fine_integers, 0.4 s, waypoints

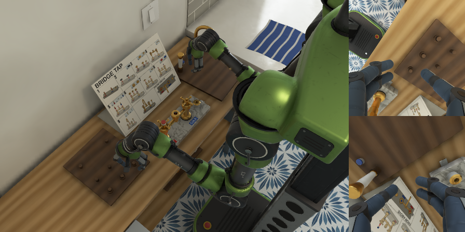R 576 -231 151, 7 5 -100, -90 44 -4, 30, tips 0 -24 145, 12 23 146, -12 23 146. L 441 341 173, 0 0 -100, 83 55 0, 46, tips 0 32 145, 12 -31 147, -12 -30 146. Base. Camera -10 644 1262, 35 -44 -83, -78 -62 0
57636,-23104,15102,-16221,25850,109,2952,0,-2370,14514,1151,2278,14646,-1152,2306,14644,44084,34133,17305,14894,27657,-1,4577,0,3235,14541,1151,-3074,14699,-1152,-3028,14638,0,0,0

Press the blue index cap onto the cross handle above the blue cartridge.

62840,-31707,11075,-16973,25287,-213,2924,0,-2362,14507,1151,2297,14680,-1152,2318,14637,44076,34105,17310,14897,27663,5,4587,0,3242,14536,1151,-3083,14654,-1151,-3099,14610,4,-1,-1
